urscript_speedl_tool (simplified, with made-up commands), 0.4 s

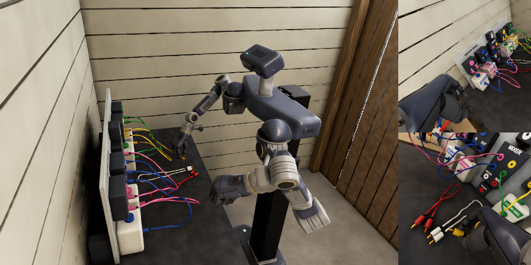R -82 946 1328, 7 99 -14, -72 -4 -69, 8, tips 14 34 124, 24 58 126, 7 56 125, -9 40 58, -21 41 52. L 80 607 633, -17 96 21, 96 22 -20, 12, tips 15 -28 124, 16 -66 125, 6 -44 75, -10 -40 66, -21 -39 59. Base. Camera 1014, 1 51 86, 100 -2 0

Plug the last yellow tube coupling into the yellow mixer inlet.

right: speedl(in_tool([0.000, 0.001, -0.003, 0.00, 0.00, 0.00]), a=5)
right: rq_move(255)
right: set_thumb([0.000, 0.000, 0.000])
right: set_index([0.000, 0.000, 0.000])
right: set_middle([0.000, 0.000, 0.000])
right: set_ring([-0.001, 0.007, -0.006])
right: set_little([0.000, 0.000, 0.000])
left: speedl(in_tool([0.000, 0.000, 0.000, 0.00, 0.00, 0.00]), a=5)
left: rq_move(222)
left: set_thumb([0.000, 0.000, 0.000])
left: set_index([0.000, 0.000, 0.000])
left: set_middle([0.000, 0.000, 0.000])
left: set_ring([0.000, 0.000, 0.000])
left: set_little([0.000, 0.000, 0.000])
set_base([0.000, 0.000, 0.000])
